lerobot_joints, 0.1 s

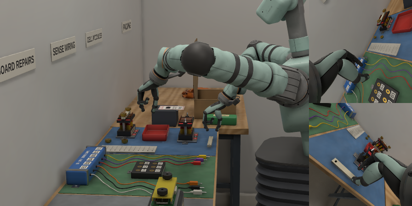R joints 91 70 -94 141 59 -80 116, 419 -142 57, 0 1 -100, 97 23 0, 15, tips 13 19 104, 13 56 105, 5 36 62. L joints 110 78 -89 116 94 -70 79, 543 197 201, 0 0 -100, -99 17 0, 16, tips 12 -19 104, 13 -59 105, 5 -36 62. Torso joints 189. Base. Camera -154 1767 588, 39 -90 -21, -92 -39 -2
{"right_j1.pos": 90.6, "right_j2.pos": 69.8, "right_j3.pos": -93.9, "right_j4.pos": 140.7, "right_j5.pos": 59.3, "right_j6.pos": -79.8, "right_j7.pos": 116.5, "right_grip.pos": 18, "right_thumb_x.pos": 13.0, "right_thumb_y.pos": 19.0, "right_thumb_z.pos": 104.1, "right_index_x.pos": 13.2, "right_index_y.pos": 56.0, "right_index_z.pos": 104.7, "right_middle_x.pos": 5.4, "right_middle_y.pos": 36.3, "right_middle_z.pos": 61.7, "left_j1.pos": 109.8, "left_j2.pos": 78.1, "left_j3.pos": -89.5, "left_j4.pos": 116.1, "left_j5.pos": 93.6, "left_j6.pos": -69.6, "left_j7.pos": 79.4, "left_grip.pos": 20, "left_thumb_x.pos": 12.3, "left_thumb_y.pos": -19.2, "left_thumb_z.pos": 104.0, "left_index_x.pos": 13.0, "left_index_y.pos": -59.4, "left_index_z.pos": 104.9, "left_middle_x.pos": 5.4, "left_middle_y.pos": -36.3, "left_middle_z.pos": 62.2, "t1.pos": 188.8, "forward.pos": 0.0, "left.pos": 0.0, "turn_left.pos": 0.0}

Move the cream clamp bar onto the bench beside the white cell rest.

{"right_j1.pos": 90.5, "right_j2.pos": 69.8, "right_j3.pos": -93.9, "right_j4.pos": 140.5, "right_j5.pos": 59.2, "right_j6.pos": -79.6, "right_j7.pos": 116.3, "right_grip.pos": 21, "right_thumb_x.pos": 12.9, "right_thumb_y.pos": 18.1, "right_thumb_z.pos": 104.4, "right_index_x.pos": 12.8, "right_index_y.pos": 59.8, "right_index_z.pos": 105.3, "right_middle_x.pos": 5.4, "right_middle_y.pos": 37.2, "right_middle_z.pos": 62.7, "left_j1.pos": 109.8, "left_j2.pos": 78.1, "left_j3.pos": -89.5, "left_j4.pos": 116.0, "left_j5.pos": 93.6, "left_j6.pos": -69.6, "left_j7.pos": 79.4, "left_grip.pos": 20, "left_thumb_x.pos": 12.5, "left_thumb_y.pos": -19.8, "left_thumb_z.pos": 104.1, "left_index_x.pos": 13.0, "left_index_y.pos": -58.5, "left_index_z.pos": 104.9, "left_middle_x.pos": 5.4, "left_middle_y.pos": -36.4, "left_middle_z.pos": 62.4, "t1.pos": 188.8, "forward.pos": 0.0, "left.pos": -0.1, "turn_left.pos": 0.0}
